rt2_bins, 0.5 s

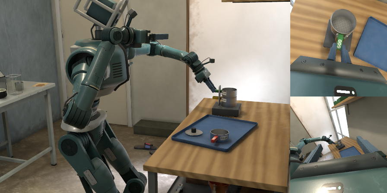R 335 -204 480, 56 82 -7, 82 -57 -4, 110. L 537 351 128, 60 -6 -80, -12 -99 -2, 15. Base. Camera 643 -1630 626, -23 94 -26, 97 23 -3

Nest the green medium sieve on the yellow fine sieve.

0 128 128 128 128 128 128 0 128 128 122 128 128 128 254 128 128 128
